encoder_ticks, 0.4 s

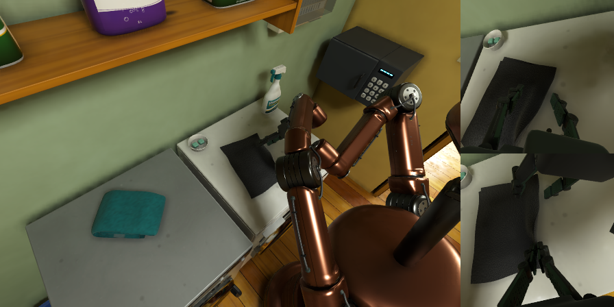R joints 137 64 -94 140 90 -77 110, 563 -83 39, 43 -5 -90, -10 -100 1, 4. L joints 142 13 -110 57 -74 83 -126, 701 -126 45, 47 32 -82, -10 -91 -41, 70. Torso joints 157. Camera 330 475 842, 42 -43 -80, -65 -76 7
3602,2773,975,3644,3077,1173,3301,4,3668,2195,793,2699,1210,2995,613,70,157

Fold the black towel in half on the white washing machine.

3602,2772,974,3643,3076,1173,3300,0,3645,2207,812,2667,1256,3029,587,77,157
